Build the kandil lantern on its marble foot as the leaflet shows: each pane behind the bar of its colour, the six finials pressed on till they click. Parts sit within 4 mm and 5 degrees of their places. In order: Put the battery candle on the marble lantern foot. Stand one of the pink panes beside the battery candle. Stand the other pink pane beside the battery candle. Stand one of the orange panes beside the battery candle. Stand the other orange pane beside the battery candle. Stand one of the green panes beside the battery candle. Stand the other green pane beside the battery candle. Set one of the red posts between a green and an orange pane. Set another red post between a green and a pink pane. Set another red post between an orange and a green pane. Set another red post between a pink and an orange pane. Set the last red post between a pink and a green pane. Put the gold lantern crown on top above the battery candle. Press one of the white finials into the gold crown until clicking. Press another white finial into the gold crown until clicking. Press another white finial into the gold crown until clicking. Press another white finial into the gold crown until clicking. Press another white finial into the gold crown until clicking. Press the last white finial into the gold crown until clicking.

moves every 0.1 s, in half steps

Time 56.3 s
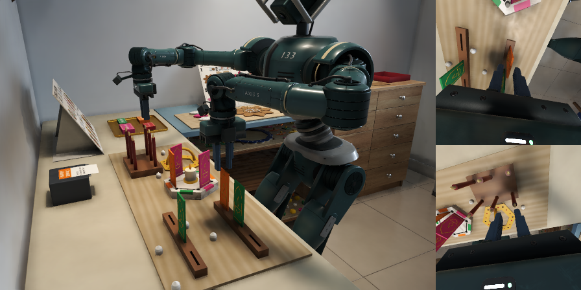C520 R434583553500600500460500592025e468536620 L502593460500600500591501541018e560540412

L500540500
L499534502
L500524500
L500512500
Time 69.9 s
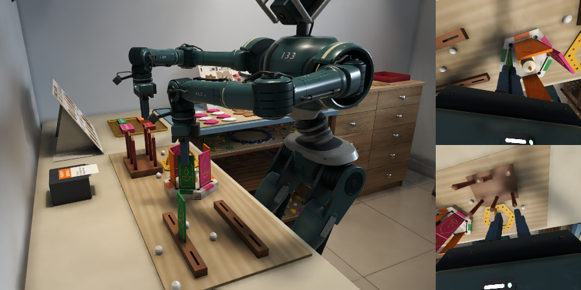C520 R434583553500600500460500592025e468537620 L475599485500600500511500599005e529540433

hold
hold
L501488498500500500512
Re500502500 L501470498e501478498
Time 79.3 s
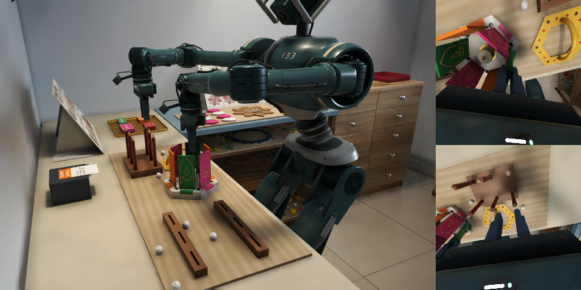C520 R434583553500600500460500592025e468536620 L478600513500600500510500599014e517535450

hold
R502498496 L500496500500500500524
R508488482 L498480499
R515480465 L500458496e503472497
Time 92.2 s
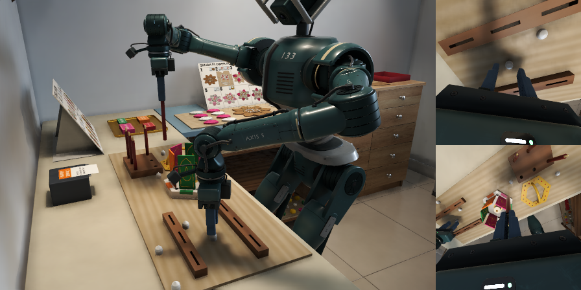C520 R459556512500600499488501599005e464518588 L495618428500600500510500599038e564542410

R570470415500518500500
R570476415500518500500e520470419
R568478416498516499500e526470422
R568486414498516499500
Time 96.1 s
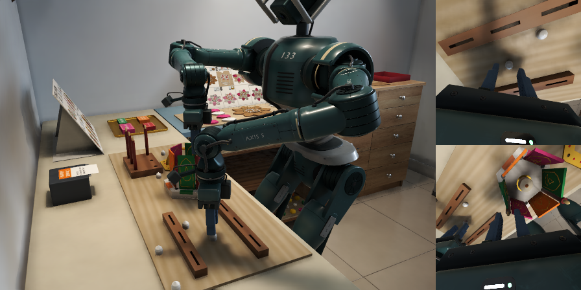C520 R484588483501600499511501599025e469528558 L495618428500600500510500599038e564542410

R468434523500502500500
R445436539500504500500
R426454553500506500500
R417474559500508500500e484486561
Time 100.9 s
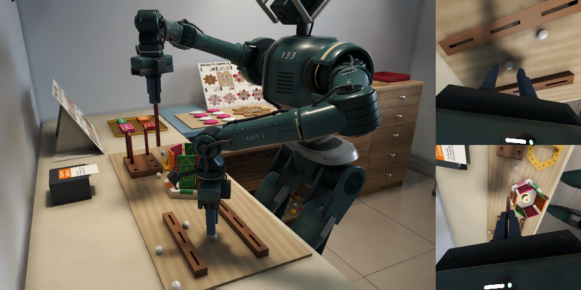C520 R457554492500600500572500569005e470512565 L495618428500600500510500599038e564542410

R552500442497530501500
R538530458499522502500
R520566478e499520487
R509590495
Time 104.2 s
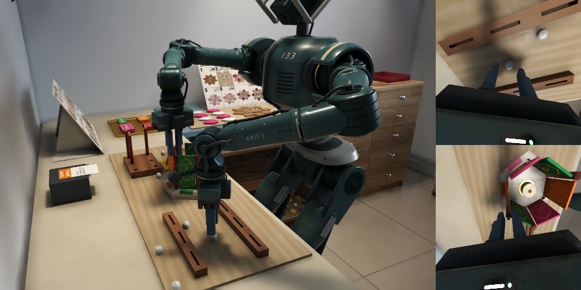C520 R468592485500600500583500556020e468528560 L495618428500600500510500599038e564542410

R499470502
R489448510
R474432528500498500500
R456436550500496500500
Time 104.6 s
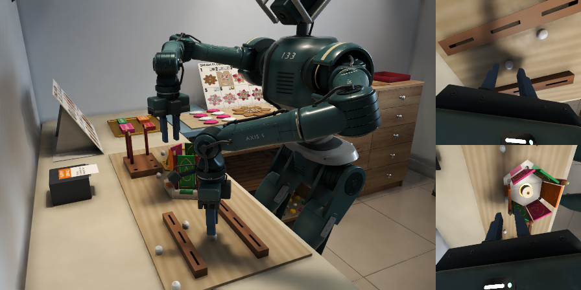C520 R465580489500600500582501557025e468523564 L495618428500600500510500599038e564542410

R441456568500494500500
R433474578500492500500
R428484580500492500500
R427488581501492498500e492496568
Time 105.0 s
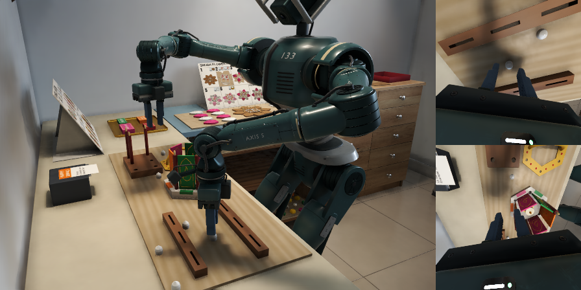C520 R450575505500600499579501561025e464521578 L495618428500600500510500599038e564542410

R426490583501492498500
R429490582500490500500
R429492582500490500500
R429496582500492500500
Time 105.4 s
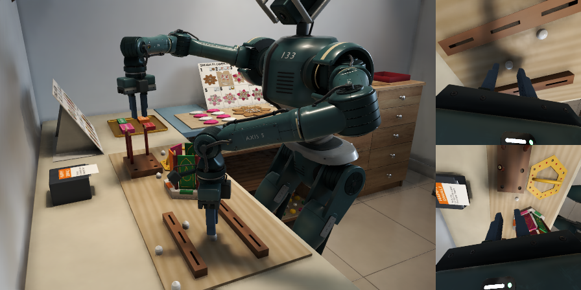C520 R434573523500600499575501566025e463521591 L495618428500600500510500599038e564542410

R427504581500494500500
R438524571502494501500
R454548554502496501500
R473560532
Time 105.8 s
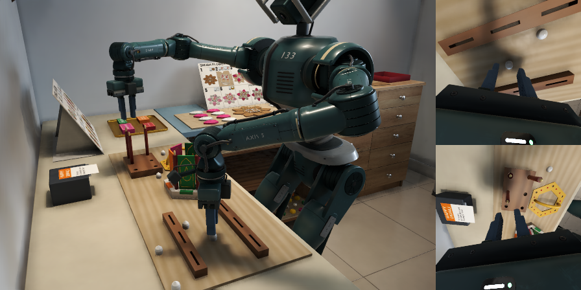C520 R424578535500600499572501569025e463525599 L495618428500600500510500599038e564542410

R487556514
R497538503500498500500
R501516498
hold
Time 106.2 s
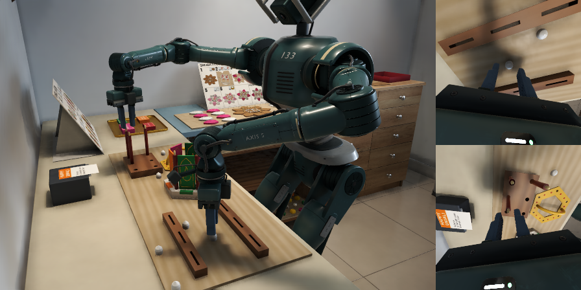C520 R422586537500600499572500570025e463529600 L495618428500600500510500599038e564542410

hold
hold
R500516500500500500490
R500532500
R500536500
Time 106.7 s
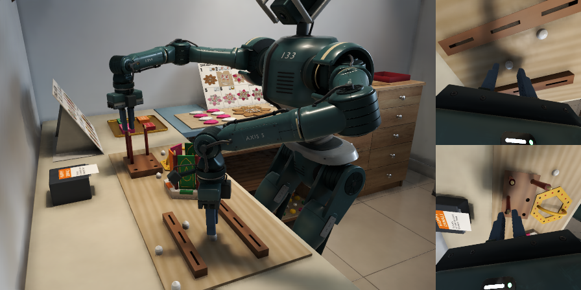C520 R422589536500600499572501570015e463530600 L495618428500600500510500599038e564542410

R500528500
R500516500
hold
hold
R500500500500500500485
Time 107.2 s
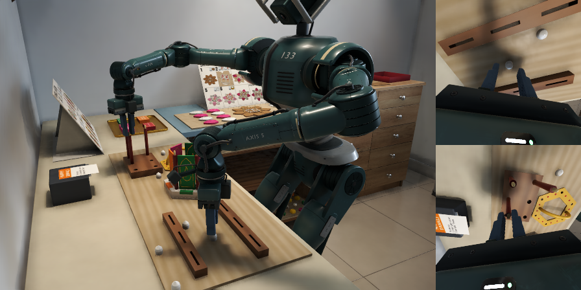C520 R422593536500600499572501570015e463532600 L495618428500600500510500599038e564542410

hold
hold
hold
hold
hold
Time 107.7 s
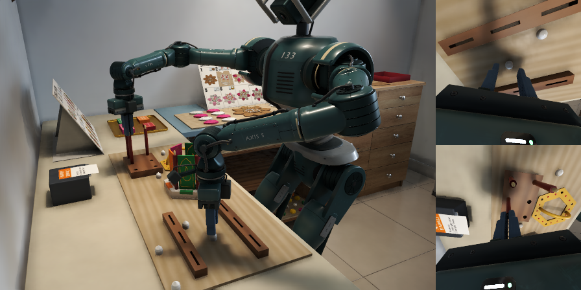C520 R422593536500600499572501570004e463532600 L495618428500600500510500599038e564542410

R500482500e501484498
R500460500
R503436497
R510424493
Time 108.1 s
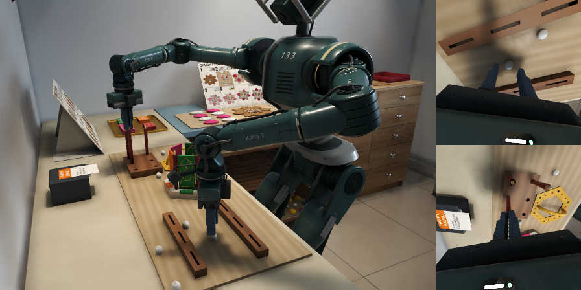C520 R422586536500600499572501570004e463528600 L495618428500600500510500599038e564542410

R527412483
R549412473
R569420463
R581436455500502500500
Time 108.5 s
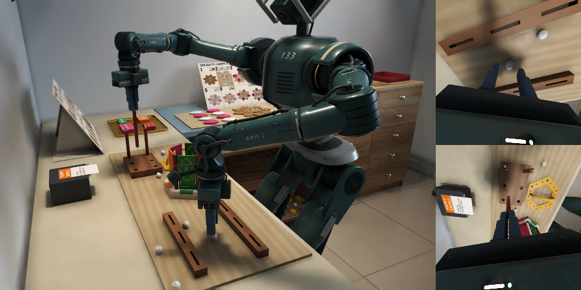C520 R431568531500600499572501570004e464520600 L495618428500600500510500599038e564542410

R590452450
R595462448e506468476
R598470447e507468470
R599472445
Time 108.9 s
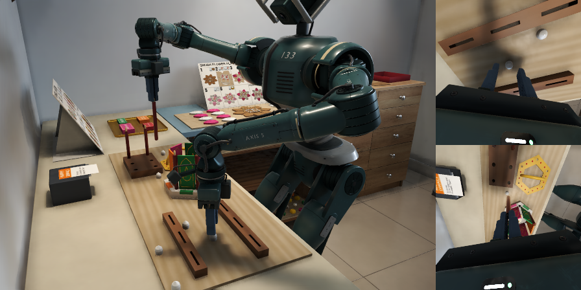C520 R451559521499600499572501569004e466513595 L495618428500600500510500599038e564542410

R598472447
R598472447
R599472445
R599476445
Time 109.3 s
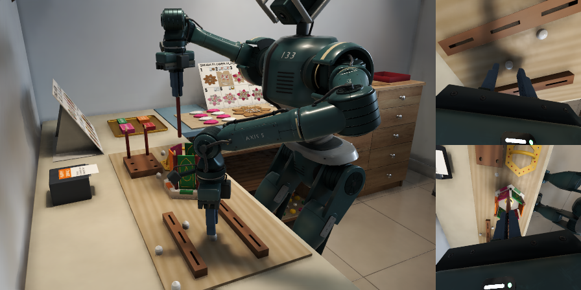C520 R472553510500600500572501569004e468508585 L495618428500600500510500599038e564542410

R598482447
R596492446e523474438
R586514453
R569540463
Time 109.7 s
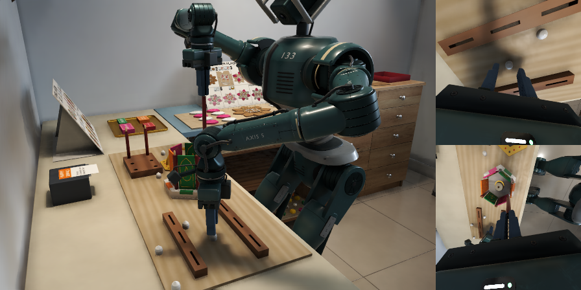C520 R492552499500600500572500569004e472503572 L495618428500600500510500599038e564542410

R540572478
R512594492
R496594500
R490584502
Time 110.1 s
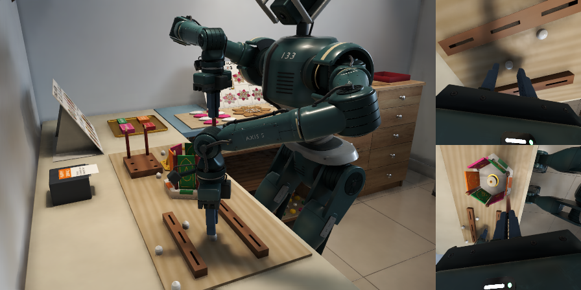C520 R497570497500600500572500569004e470510568 L495618428500600500510500599038e564542410

R487570501
R486562502e491524500
R490548502
R497532501
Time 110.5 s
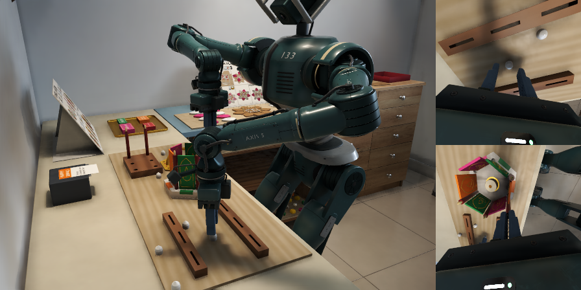C520 R494583497500600500572500569004e468516567 L495618428500600500510500599038e564542410

R500518500
hold
R500502500
hold
hold
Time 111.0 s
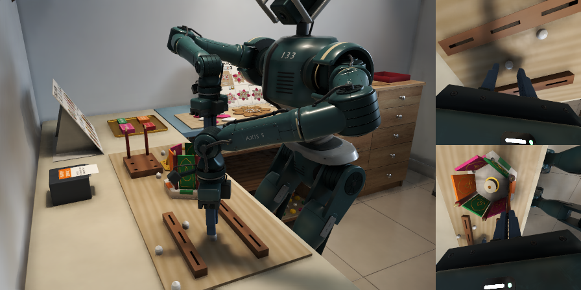C520 R494585497500600499572500569004e468517567 L495618428500600500510500599038e564542410

R499502502
R499504502
R499508502
R500510500
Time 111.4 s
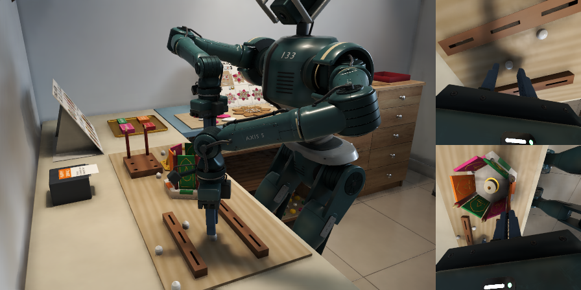C520 R494586497500600499572500569004e468517567 L495618428500600500510500599038e564542410

R500512500
R500516500
R500522500
R500524500
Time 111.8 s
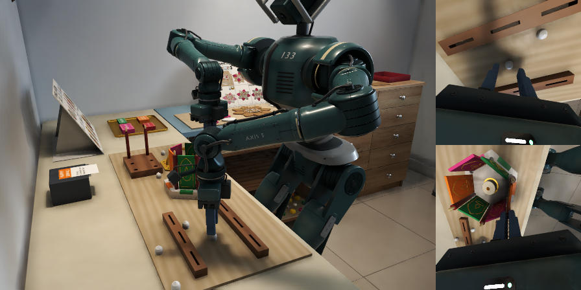C520 R494590497500600499572500569004e467519567 L495618428500600500510500599038e564542410

R500516500
hold
hold
R500500500
R500500500500498500512
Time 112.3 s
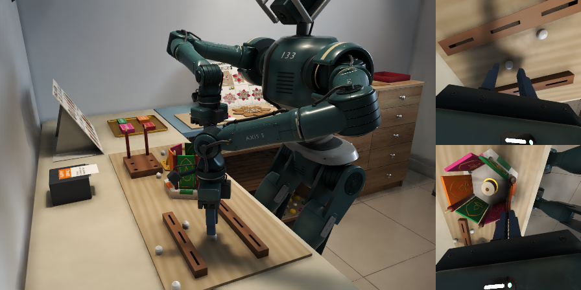C520 R494592497500600499572500569004e467520566 L495618428500600500510500599038e564542410

hold
R500500500500500500500
hold
R500496500500500500508
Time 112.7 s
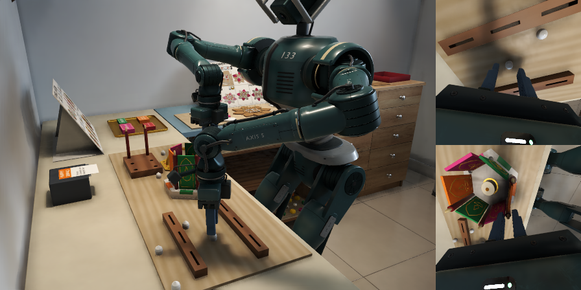C520 R494592497500600499572500569021e467520566 L495618428500600500510500599038e564542410

R498478499
R494456504
R478438521500504500500
R459432543500506500500
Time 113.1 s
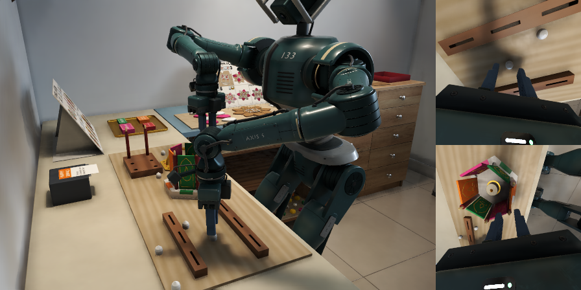C520 R491582500500600499573500568024e467517570 L495618428500600500510500599038e564542410

R437448564500510500500
R426470574500512500500
R419484580500512500500e496496594
R418490582502514501500
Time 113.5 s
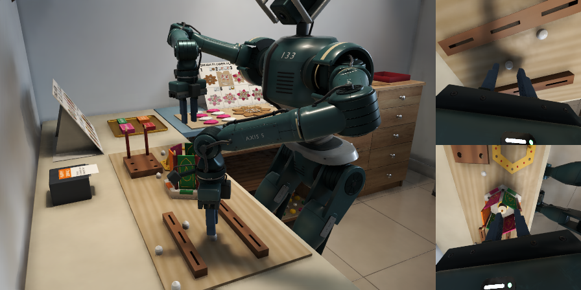C520 R475575515500600499578501562024e465514588 L495618428500600500510500599038e564542410

R418492582502514501500
R418494582501514498500
R417492584501516498500
R421492581500516500500
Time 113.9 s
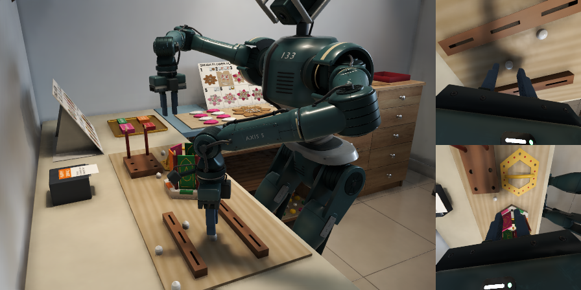C520 R458574533501600499585500553024e466517606 L495618428500600500510500599038e564542410

R418492582502516501500
R419494580502514501500e516506553
R419500580502514501500e517506547
R421508579500512500500
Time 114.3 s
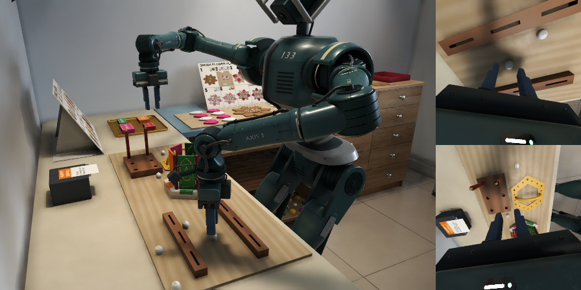C520 R440573549500600499590500544024e470519618 L495618428500600500510500599038e564542410

R436534566500508500500
R452558549502506501500
R474562524
R490550507
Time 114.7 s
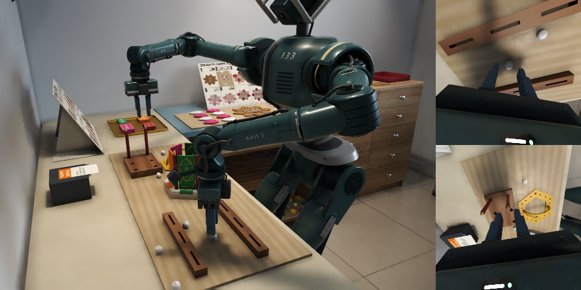C520 R431583558501600499591500541024e470524623 L495618428500600500510500599038e564542410

R500530500
hold
hold
hold
hold
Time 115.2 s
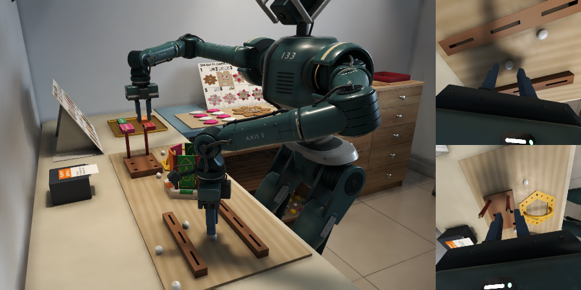C520 R432586558500600499591500541024e470526623 L495618428500600500510500599038e564542410

R498516499500500500491
R498532499
R500536500
R500526500
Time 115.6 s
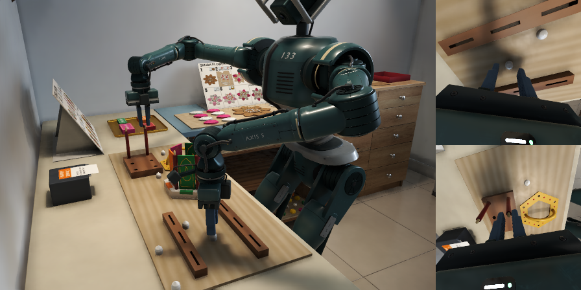C520 R431592557500600499591500541015e470528622 L495618428500600500510500599038e564542410

R500514500
hold
hold
R500500500500500500485
hold
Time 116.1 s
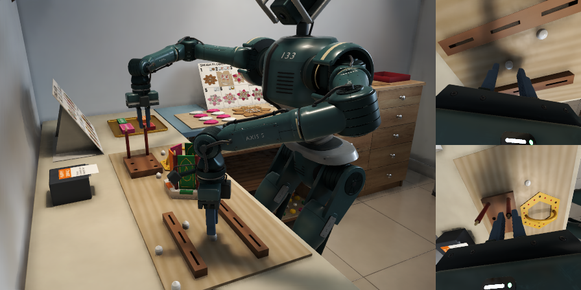C520 R431593558500600499591500541015e470528622 L495618428500600500510500599038e564542410

hold
hold
hold
hold
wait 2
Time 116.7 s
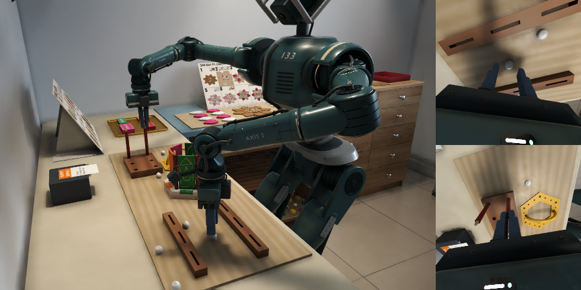C520 R431593558500600499591500541004e470528622 L495618428500600500510500599038e564542410

R501482498
R501464498
R502444496e504474500
R505434489500502500500e504466495
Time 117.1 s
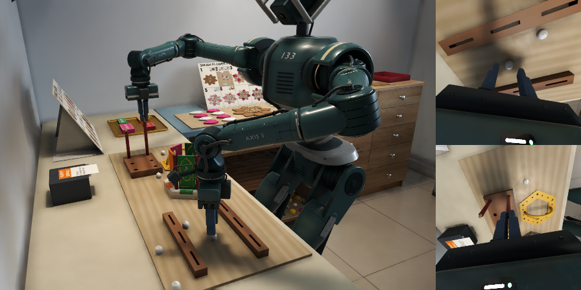C520 R432584557500600499591500541004e470526622 L495618428500600500510500599038e564542410

R514430469500512500500
R523430447500522500500
R532444429500530500500
R536458418500534500500
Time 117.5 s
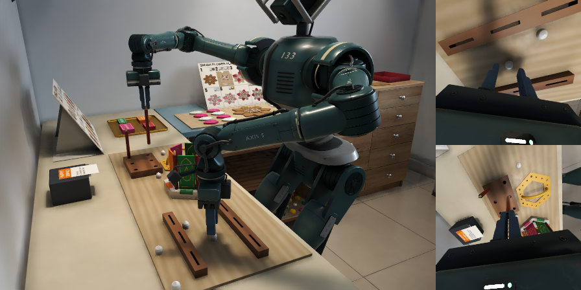C520 R437571545500600499597500525004e469519616 L495618428500600500510500599038e564542410

R536470419500536500500
R535474421500538500500
R533476425500538500500
R532476427500536500500e498472440
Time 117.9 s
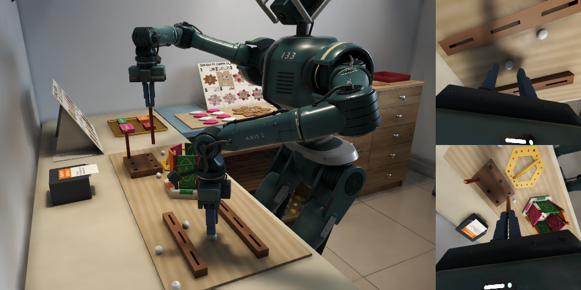C520 R445566529500600500600500498004e467514603 L495618428500600500510500599038e564542410

R533476425500536500500
R534476423499538502500
R536478419497536501500
R537480416497534501500
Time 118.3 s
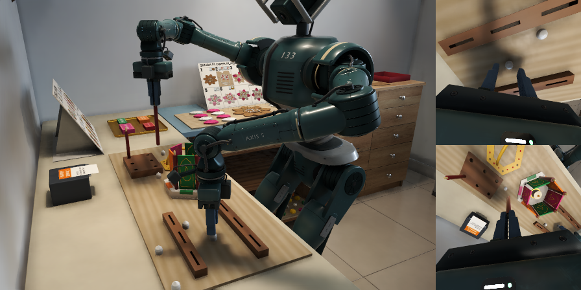C520 R452561513500600499596500472004e467509589 L495618428500600500510500599038e564542410

R537492422500532500500
R531508435500528500500
R520536461500518500500
R510560483
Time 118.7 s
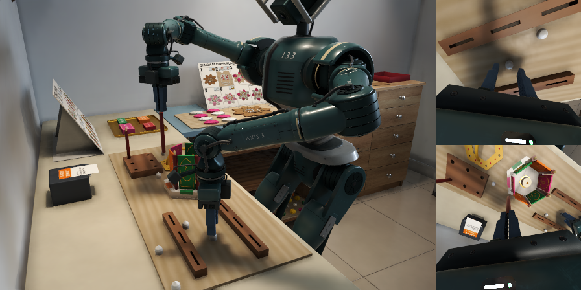C520 R458565501500600500590500456004e468509576 L495618428500600500510500599038e564542410

R509572495e492524499
R510570498e492522499
R513566499e493522497
R512556499
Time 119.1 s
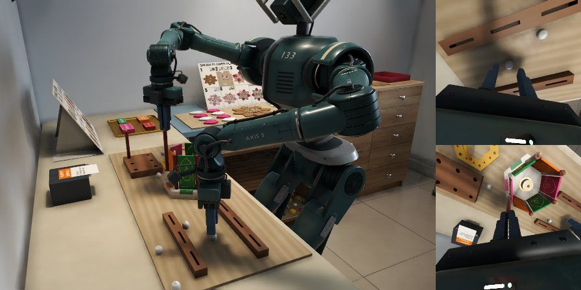C520 R460579501500600500590500456004e467514576 L495618428500600500510500599038e564542410

R507544499
R503528499
R502516501
R502508501
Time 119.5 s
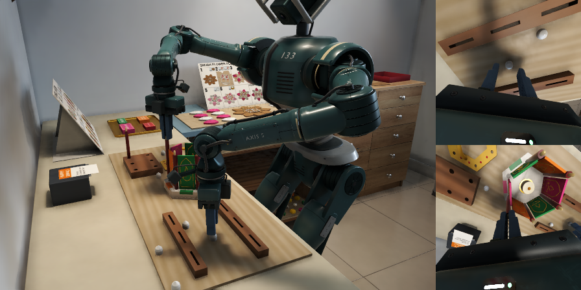C520 R461585501500600500590500456004e466517575 L495618428500600500510500599038e564542410

hold
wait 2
R501500498
R503500497
R503502497
